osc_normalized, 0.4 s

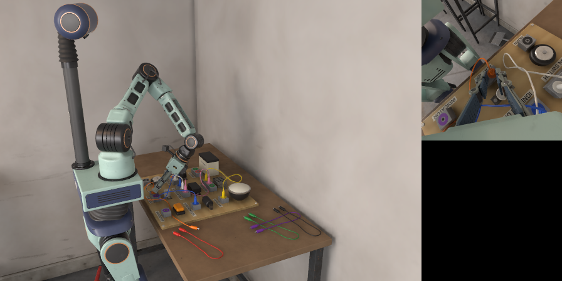R 223 140 64, -53 31 -79, 51 86 0, 22. Base. Camera -218 -1410 873, 39 85 -35, 91 -42 -1

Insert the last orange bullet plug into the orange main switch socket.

[0.057, -0.028, 0.293, -0.009, -0.030, -0.001, 0.69, 0.000, 0.000, 0.000]
